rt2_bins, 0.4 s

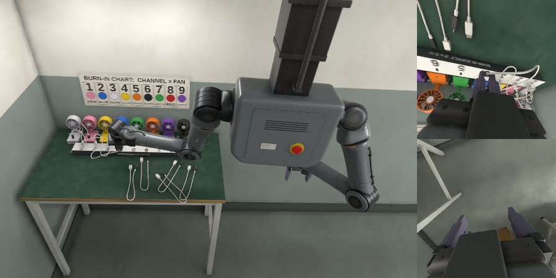R 219 -234 61, 0 0 -100, 0 -100 0, 94. L 304 696 101, 37 18 -91, -23 97 9, 11. Base. Camera -835 251 1133, 78 -1 -63, 4 -100 7

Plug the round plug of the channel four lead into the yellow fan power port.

0 128 128 128 128 128 128 0 125 142 138 111 166 92 255 128 128 128
